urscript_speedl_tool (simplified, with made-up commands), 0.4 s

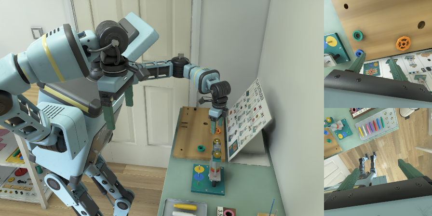R -122 395 630, 0 100 0, -30 0 -95, 110. L 251 780 1093, 0 100 0, 58 0 82, 68. Base. Camera 904, -1 52 86, 100 2 0

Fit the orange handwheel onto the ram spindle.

right: speedl(in_tool([0.000, 0.000, 0.000, 0.00, 0.00, 0.00]), a=5)
right: rq_move(0)
left: speedl(in_tool([0.077, 0.170, 0.123, 0.00, 0.00, -0.37]), a=5)
left: rq_move(98)
set_base([0.000, 0.000, 0.000])
